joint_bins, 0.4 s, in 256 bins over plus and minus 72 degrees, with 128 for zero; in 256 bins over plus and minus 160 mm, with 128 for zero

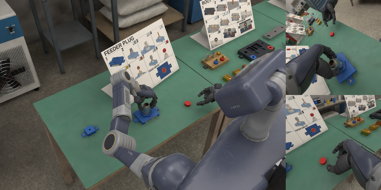R joints -8 -7 38 119 25 -61 36, 461 -314 52, 54 46 -71, 65 -76 0, 27, tips 16 18 124, 15 76 125, 6 43 75, -10 40 66, -21 39 59. L joints -4 68 -49 39 79 -81 -70, 568 -71 59, 0 0 -100, 18 98 0, 37, tips 15 -20 125, 24 -71 125, 6 -72 125, -9 -41 57, -22 -40 52. Torso joints 528. Base. Camera -155 479 1051, 57 -42 -71, -59 -81 0

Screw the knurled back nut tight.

128 128 128 128 128 128 128 72 128 128 128 128 128 128 128 128 128 128 128 128 128 128 128 142 112 120 173 87 149 217 95 128 128 128 128 128 128 128 128 128 128 128 129 128 128 129 128 128 128 128
